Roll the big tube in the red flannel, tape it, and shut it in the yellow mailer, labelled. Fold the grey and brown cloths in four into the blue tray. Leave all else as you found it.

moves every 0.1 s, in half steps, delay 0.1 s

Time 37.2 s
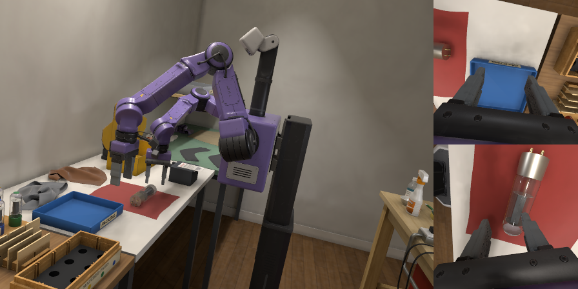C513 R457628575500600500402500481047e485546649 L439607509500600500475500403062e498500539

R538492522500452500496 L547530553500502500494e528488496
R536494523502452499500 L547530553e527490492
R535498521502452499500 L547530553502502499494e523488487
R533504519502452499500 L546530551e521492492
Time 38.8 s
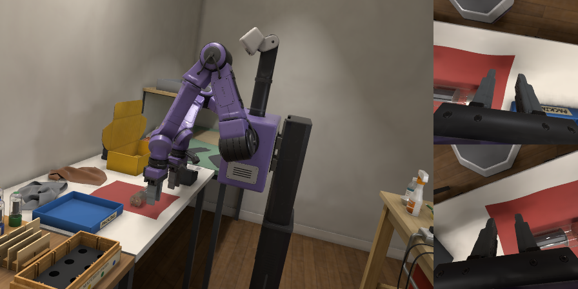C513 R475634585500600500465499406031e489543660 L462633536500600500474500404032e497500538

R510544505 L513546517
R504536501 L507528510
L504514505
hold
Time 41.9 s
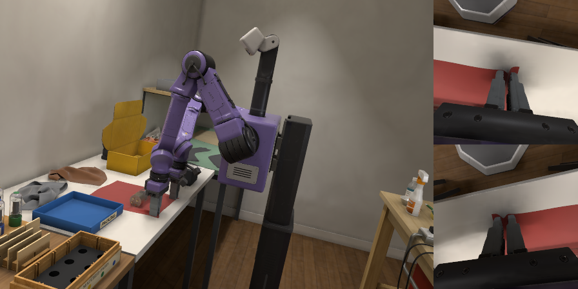C513 R477645585500600500474500404010e486549657 L464645540500600500473500404006e484508539

R498504494 L501502504500500500497
R498504494500500500497
L501502504
hold
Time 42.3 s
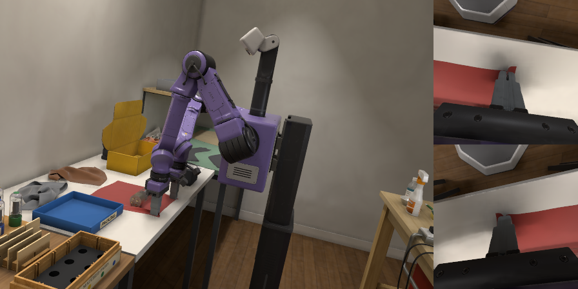C513 R476645584500600500474500404000e486549656 L464645541500600500474500404002e484508540

hold
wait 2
R498498499 L499496502
R498490499 L497490503
R493480498 L495480504
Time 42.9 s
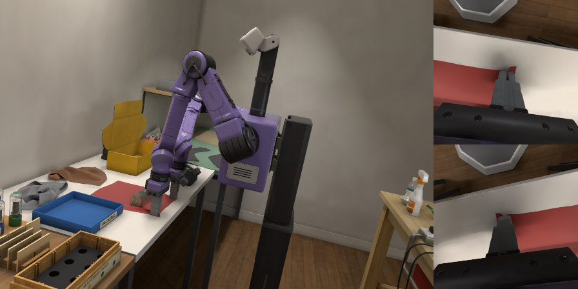C513 R476645584500600500474500404000e486549656 L464645541500600500474500404002e484508540

R491468498 L495470504
R490464501 L493464504
R487462504 L489464505
R483466505 L483464507
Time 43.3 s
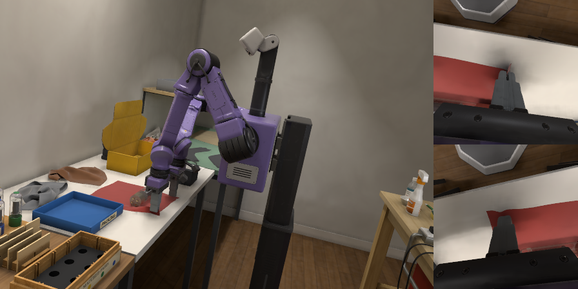C513 R475641584500600500474500404000e487546657 L463641542500600500473500404002e490505541

R480466504 L479466506
R478466504 L477466507
R477466507 L477468507
R475470507 L475470507
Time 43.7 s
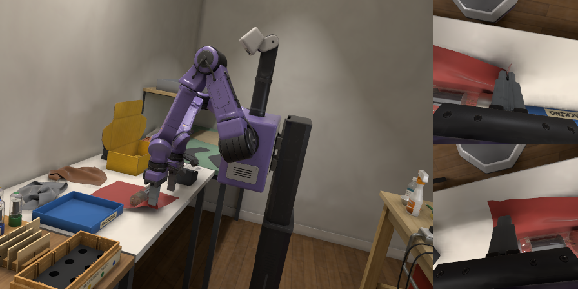C513 R472636584500600500474500404000e488544658 L461636543500600500473500404002e494503542

R471474509 L471474509e513494500
R469478509 L469476509e505496496
R467480510 L467480508e500498492
R471482507 L471482507e497498490
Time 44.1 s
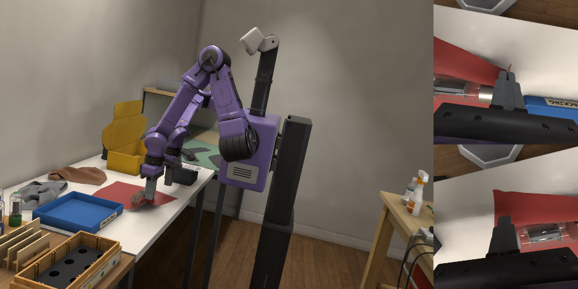C513 R468631586500600500474500404000e489542660 L456631544500600500473500404002e496502542

R477486507 L476486505e495498491
R485490505 L487490504e496498493
hold
hold
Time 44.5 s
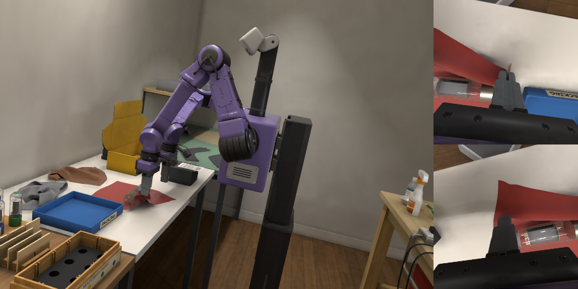C513 R464629587500600500474500404000e489541660 L453629545500600500473500404002e496502541

hold
hold
hold
L500500500
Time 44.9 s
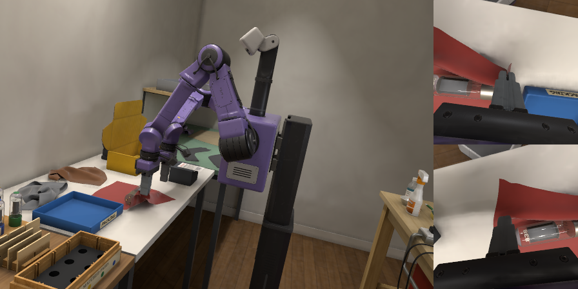C513 R464629587500600500474500404000e489541660 L453629545500600500474500404002e496502541

hold
hold
hold
hold
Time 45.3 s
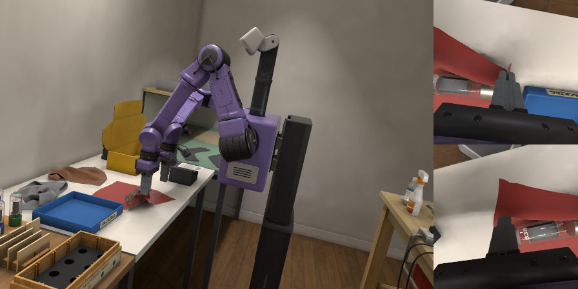C513 R464629587500600500474500404000e489541660 L452629545500600500474500404002e496502541

hold
R505502496500506500509 L506504498
R510506493500512500525 L512510497
R519510486500520500500 L519516494
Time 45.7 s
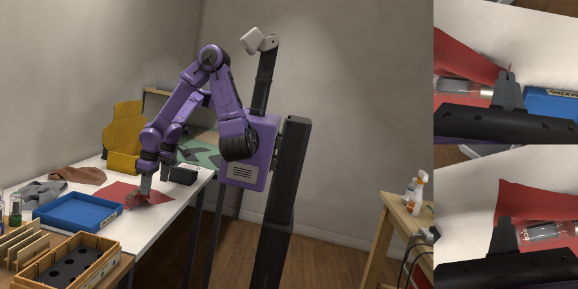C513 R464629587500600500473500404000e489541660 L453629545500600500474500404002e496502541

R525514480500528500517 L527522492
R529516477500532500500 L529526491
R531520476500534500504 L532530488
R525524480500528500500 L528532490
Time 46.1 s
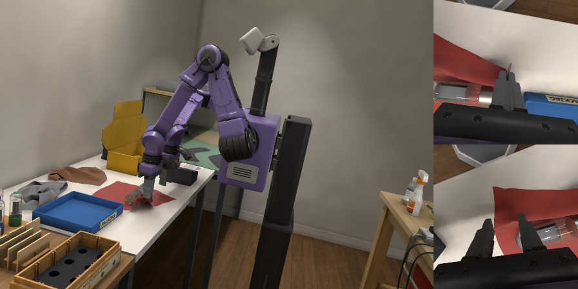C513 R467631584500600500461500408041e488542658 L456632544500600500474500404002e494502540

R520528482500520500500 L524536491
R512534484 L521538492
R508536485 L519538492
R504532486 L517534493
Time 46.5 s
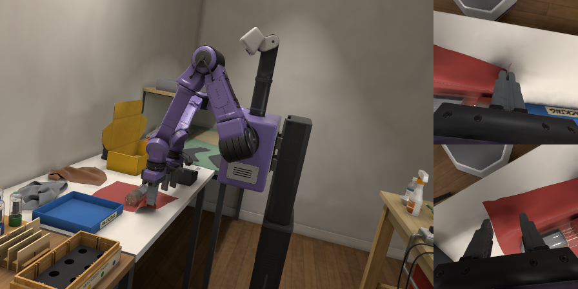C513 R471635581500600501450500413045e486545655 L460637542500600500473500404002e490504540

R503526489 L513526494
L510516497
hold
hold
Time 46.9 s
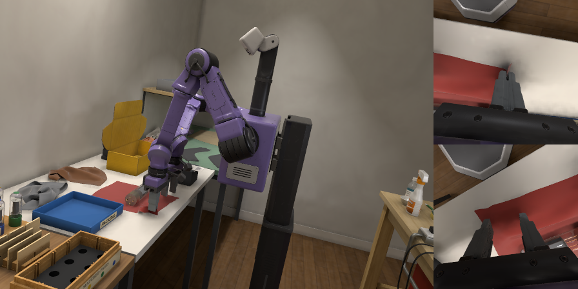C513 R471640579500600501449500414045e485547653 L462642541500600500474500404002e486506539

hold
L500500500
hold
R502502499
R502504501500496500500
R507506502500490500500
R510508505500484500500
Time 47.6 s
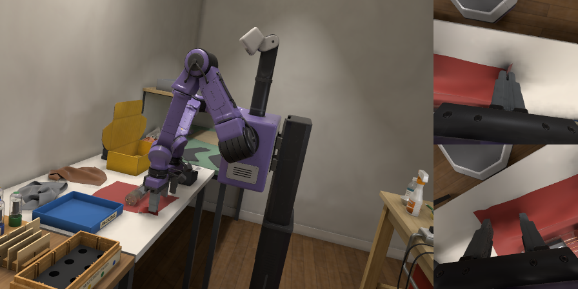C513 R471640579500600500450500414045e485548653 L462642541500600500474500404002e486507539

R513512509500478500500
R515514510500474500500
R515514510500474500500
R512516507500480500500
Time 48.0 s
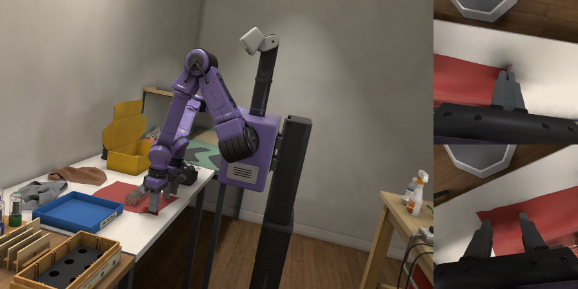C513 R473642580500600500459500409045e485548654 L462642541500600500474500404002e486507539

R507520504
R502520501
R500516500
R500510500
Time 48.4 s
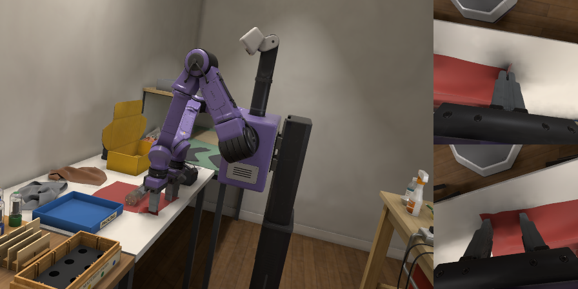C513 R474644581500600500467500406045e485549654 L462642541500600500474500404002e486506539

hold
hold
R500504500500500500495
hold
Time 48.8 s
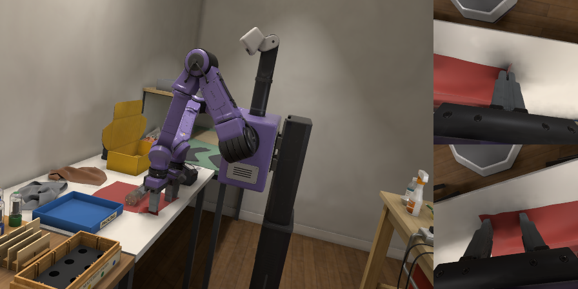C513 R474645581499600500467500406044e485549654 L462642541500600500474500404002e486506539

hold
hold
R500504500500500500495
hold
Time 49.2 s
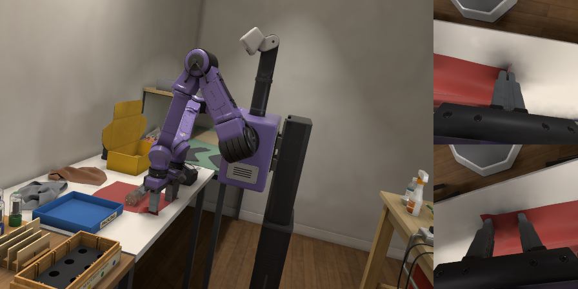C513 R474645581500600500467500406036e485549654 L462642541500600500474500404002e486507539

R502504499500500500494 L501500502
hold
R502504501500500500495 L501500504
hold
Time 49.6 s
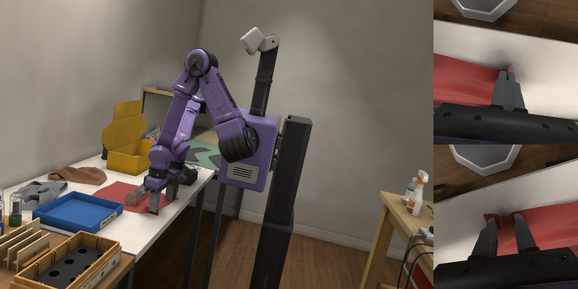C513 R474645581499600500467500406025e485549654 L463642542500600500473500404002e486507539

R501504502500500500495 L501500504
L499500504
R500504500500500500494 L499500504
hold
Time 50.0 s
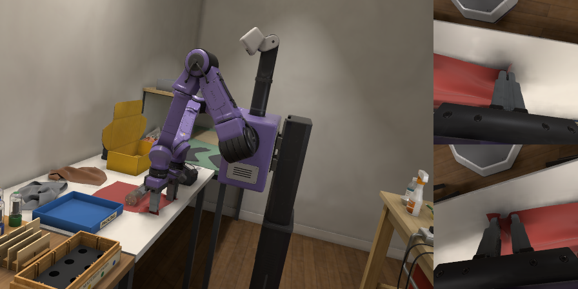C513 R474645581499600500467500406015e485549654 L463642542500600500473500404002e486507539

R500504500500500500496 L501500504
hold
R500504500500500500496 L501500504
hold
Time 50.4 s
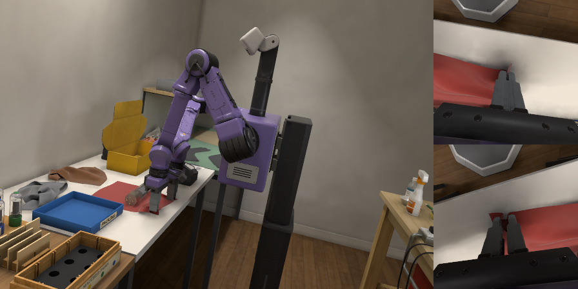C513 R474645581499600500467500406006e485549654 L463642543500600500473500404002e486507540

R500504500500500500497 L501500502
hold
hold
L500500500
R501504502500500500497
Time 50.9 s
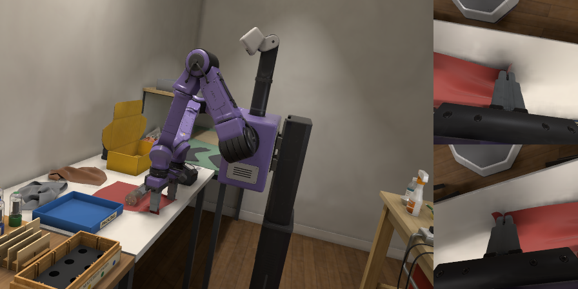C513 R474645581499600500467500406001e485549654 L463642543500600500474500404002e486507540

R500504500
hold
R500504500500500500504
hold
R501504502
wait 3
R498498501501498498500 L498496501
R496492501 L494490502499500498500
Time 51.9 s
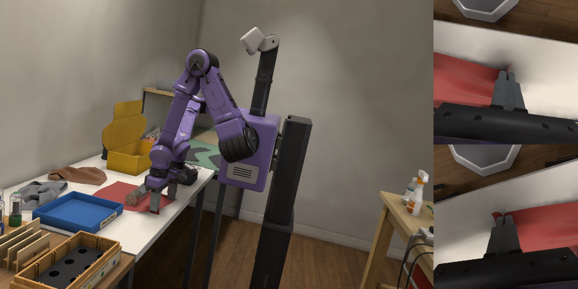C513 R474645581499600500467499406001e485549654 L463642543500600500474500404002e486507540

R492482502499494496500 L492482502499500496500
R490474503499492496500 L488474503498500494500
R489468505499492496500 L487472504498500492500
R487466504499492496500 L483472505498500492500
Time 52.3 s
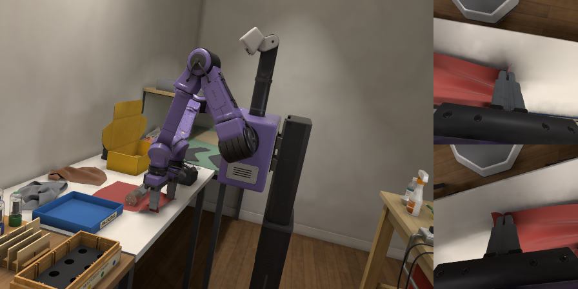C513 R473643581501600499469500405001e485548655 L462640544501600500473500404002e488506541

R485466505498492494500 L481474506498500492500
R482468503498494492500 L479474506498500492500
R481470506498496492500 L479474506497500490500e509498502
R479472506497498490500 L479474506497500490500e503498497
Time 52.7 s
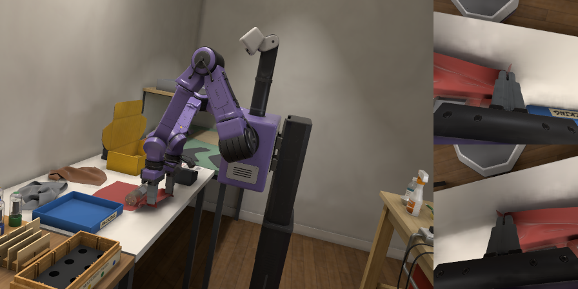C513 R471638582503600499473500404001e486546656 L459636545505600499474500404002e491505542

R477472507497500490500 L478474504497500490500e500498492
R477472507499500490500 L478474504495500491500e497498490
R477472507499500490500 L478474504495500491500e495498489
R477472507499500490500 L478476504497500490500
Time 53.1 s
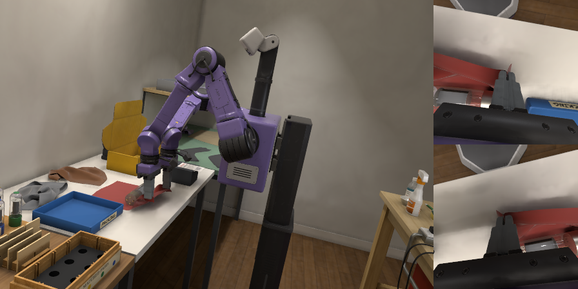C513 R468634583508600497474499404001e487546658 L456632545511599497474500404002e491504541

R477472507497500490500 L476478505497500490500
R475474507497500490500 L475484505497500490500
R473480508497500490500 L471488509497500490500
R469486509497500488500 L471490509497500490500
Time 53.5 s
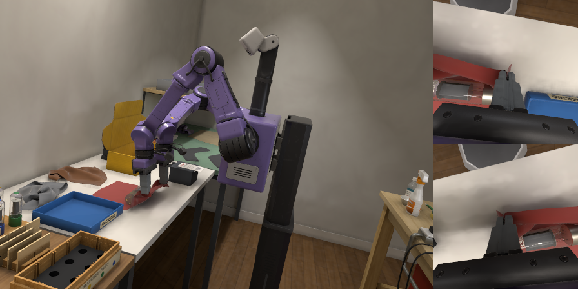C513 R464629584514599496473500404001e487545658 L453628546516599496474500403002e490504540

R469490509497500488500 L469492509497500490500
R467492510497500488500 L469492507497500490500
R467492510497500488500 L469492507497500488500
R467492510497498488500 L469492507497500488500
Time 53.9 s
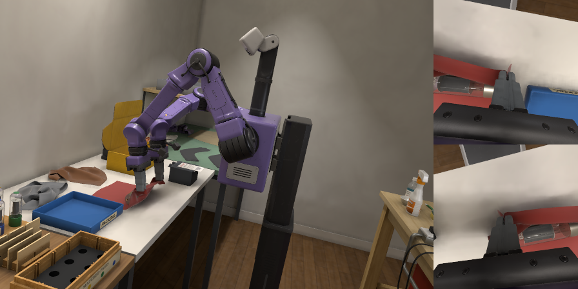C513 R459627585520598494473500404001e487547658 L447627548521597494474500403002e486507540

R467492510497500488500 L469496509497500488500
R467494510497500488500 L471498509497500490500
R467498510499500488500 L471502509497500490500
R467504510499500488500 L471504507497500490500
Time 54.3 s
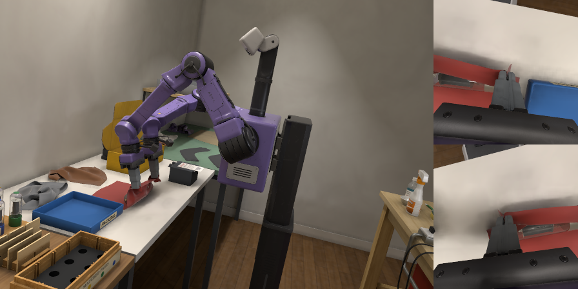C513 R454626586525596492473499404001e486548656 L443626549527596493474500403002e482510541

R467506510497498490500 L469506507497500490500
R467508508497500490500 L469508507497500490500
R467508510497500488500 L469508509497500490500
R467508510497500488500 L471508509497500488500
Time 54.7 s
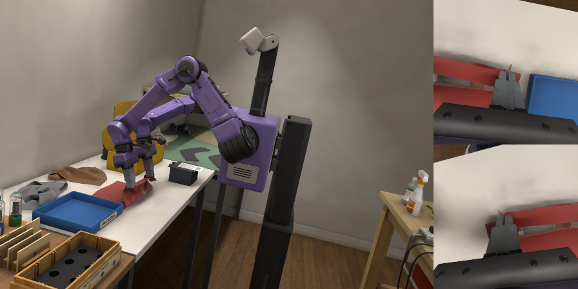C513 R449627588532594491473500404001e484551653 L438627550533594491474500403002e476515541

R471506509497500490500 L473506508
R477504507498500492500 L478504504498500492500
hold
R494502502
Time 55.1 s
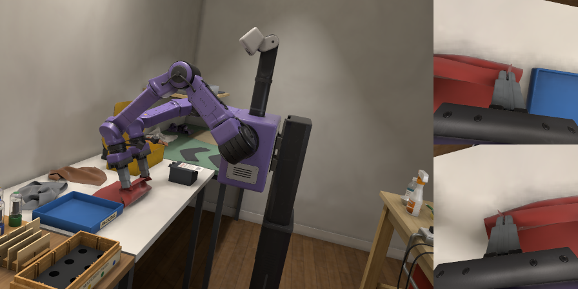C513 R444628589537592489473500404001e483554649 L434628551537592490474500403002e472520541

L498500501
hold
hold
hold
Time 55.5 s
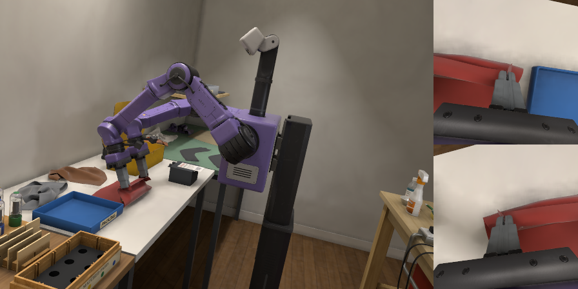C513 R444628589538592489473500404001e483554649 L434628552538592490474500403002e472520541

hold
R498500501 L498502501
R494502502501500498500 L494504502499502498500
R488506503501502496500 L488506503499502496500
R483510505501504496500 L482508503
R481510506500504494500 L478510504498500494500
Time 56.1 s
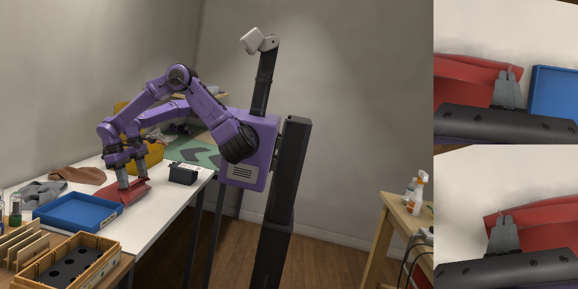C513 R442629589539591489472500404001e483555647 L432629552539591489473500404002e471522542

R479510506500506494500 L478510504
R481512506 L481512506498500494500
R481512506501504496500 L481512506
R481514506501502496500 L483514505499500496500
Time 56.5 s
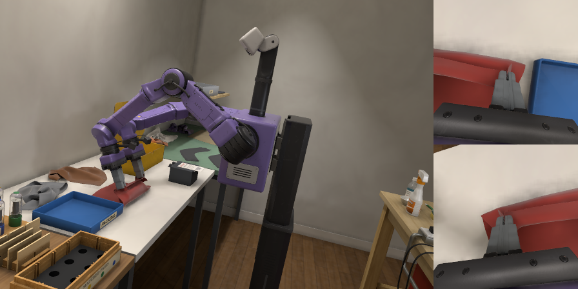C513 R440630590541590488470501405001e482557645 L429630553541590489473500404002e468525542

R483516505 L483516505
R483518505 L483518505499500498500
R485520505501500498500 L485520505499500498500
R487516504 L487516504
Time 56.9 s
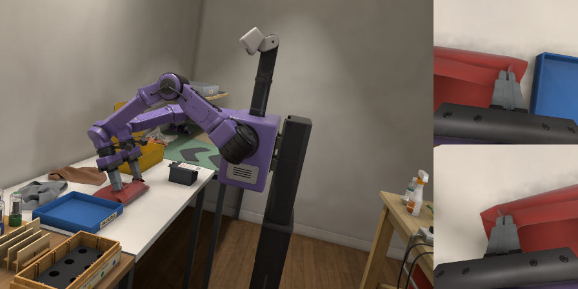C513 R437633591543590488470502405001e481560641 L427633553543590488473500404002e466529542

R488514503 L488514503499500498500
hold
hold
hold
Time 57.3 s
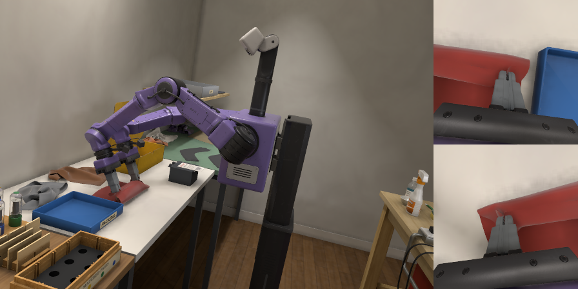C513 R435635591544589488469502405001e481562638 L425635554544589488473500404002e464533542

hold
R498504501 L498502501
R496504501 L496502499
R494506502501500502500 L494504500501500502500
R492508502501500504512 L492506500501500504512
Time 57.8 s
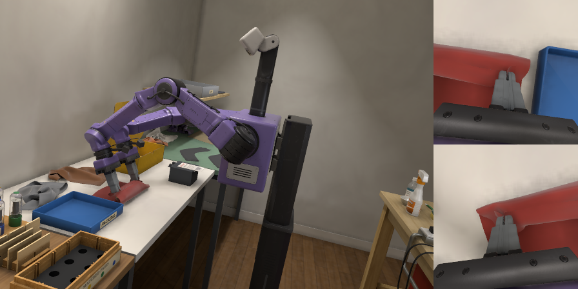C513 R435635592544589488469502405001e481563638 L425635554544589488473500404002e463533542

R490510503 L490508501
R488508503501500504508 L488506503501500504508
R488504503501500504500 L488504503501500504500
R490504503501500504500 L490502503
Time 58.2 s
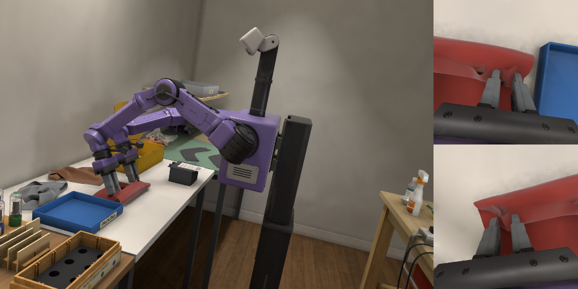C513 R433636592542590489469502405021e481564637 L423636554542590489473500404022e463534542

hold
L497500503
hold
hold
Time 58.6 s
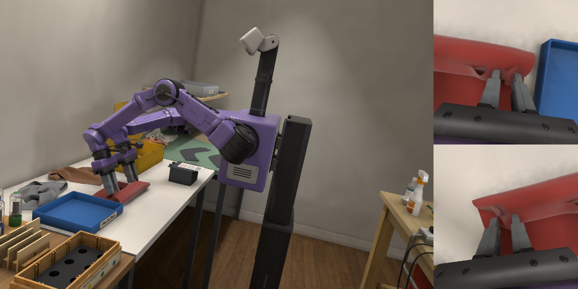C513 R432636592541591489469502405021e481564636 L422636555541590489474500404022e463535542

L500500500
hold
R498500501501500502503 L500500500501500502503
R494498502501500504500 L494498502501500504500
R488496503502500508505 L488496503500500508505
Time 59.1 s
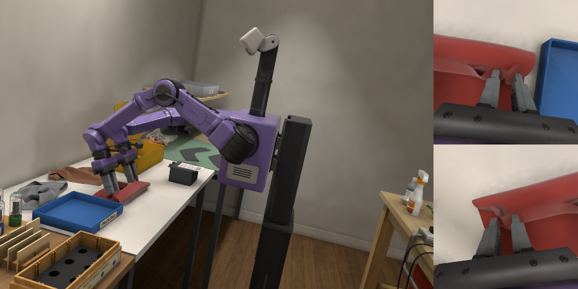C513 R432636592541591489469502405024e481564637 L422636555541591489474500404025e463534542

R481492506503500512500 L479492506501500512500
R475488507505500515500 L475488507503500518500
R479480506506500519500 L479480506506500519500
R487474504506500521500 L487474504506500521500
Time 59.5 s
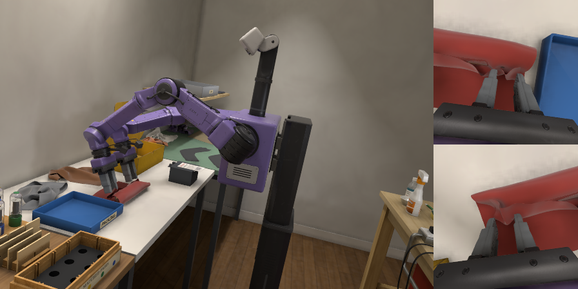C513 R429635593535593491469502405029e481562638 L419635556535593490474500404030e464532542

R494468502504500522500 L494468502506500521500
R500466500504500522500 L500466500506500521500
R500464500504500522500 L502466499506500521500
R500464500506500521500e510452528 L502466499506500521500
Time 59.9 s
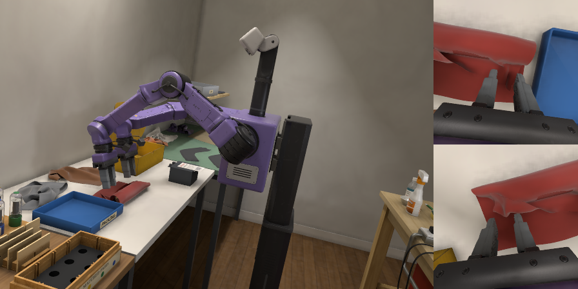C513 R428631593526596493469501405029e482557642 L418631556526596493474500404030e468527542

R500464500506500521500e511452524 L500466500506500521500
R500466500506500519500 L500466500506500519500
R502470499505500517500 L500468500505500517500
R502476499504500513500 L500474500504500513500
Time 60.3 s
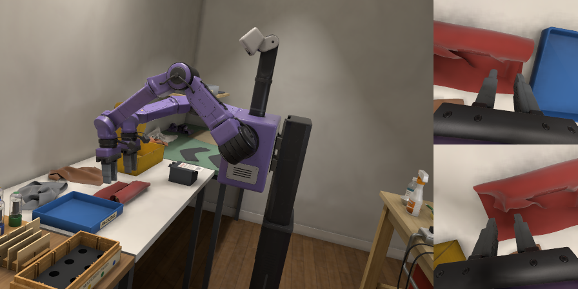C513 R428625594514599497469501405029e484549647 L418625556513599497474500404030e474518541

hold
hold
R500498500
hold
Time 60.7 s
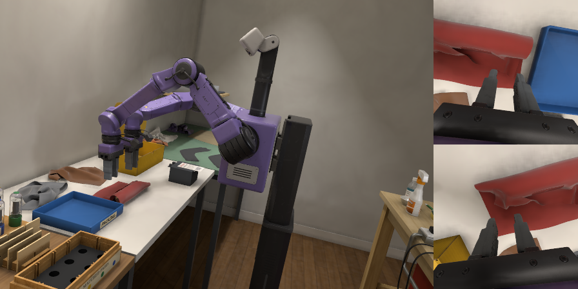C513 R428623593509600498469501405029e484547648 L418623556509600498473500404030e476515541

hold
hold
R501492518504506501500
R501484539508514500505
R503474572516524499500
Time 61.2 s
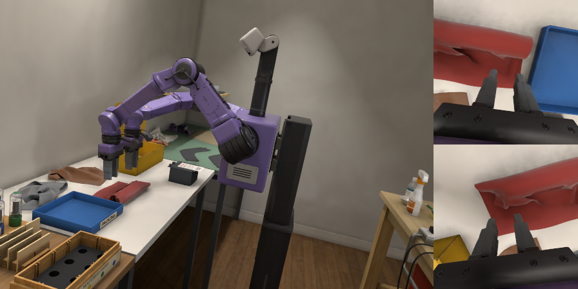C513 R428623594509600498469501405029e484546648 L418623556509600498473500404030e476515541

R504464597522532498500
R506458613526538496500
R504454620529540498505
R507454623530542497500
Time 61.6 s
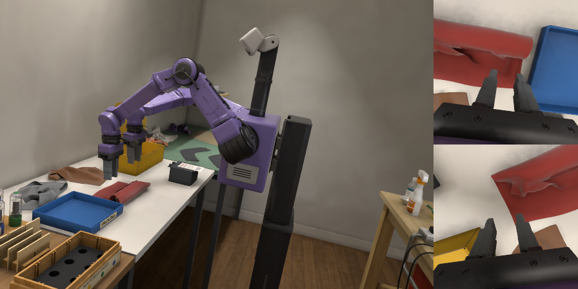C513 R429618606510599506455510411034e487541653 L418623556509600498473500404030e476515541

R507454623530542497500
R514458619530542495500
R518462618529544498500
R523468614527544498500
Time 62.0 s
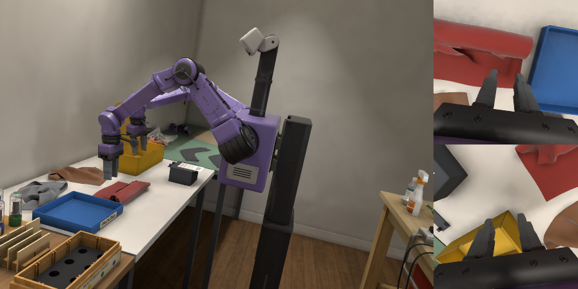C513 R430611625514597519437523426039e491535657 L418623556509600498473500404030e476515541

R525470613525544499500
R527470613525544499500
R527468611525546499500
R528468609525546499500
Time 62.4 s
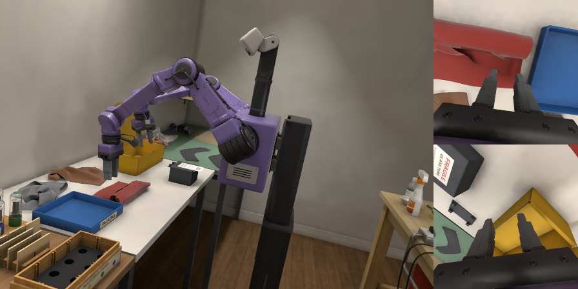C513 R433607642520594528423532446039e495531662 L418623556509600498473500404030e476515541

R527468605525546499500
R528470600523546500500
R529470598523546500500
R530470595523546501500
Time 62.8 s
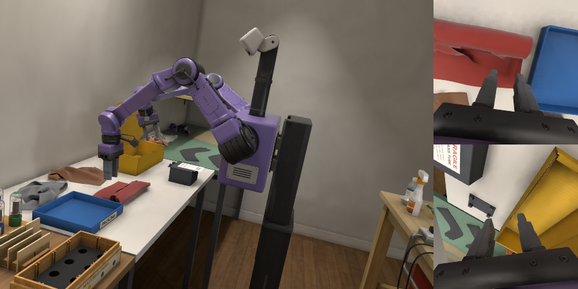C513 R437602658527590534412538470039e498528666 L418623556509600498473500404030e476515541

R530470595521546502500
R530470593521546502500
R531468591521546500500
R540468584521546500500
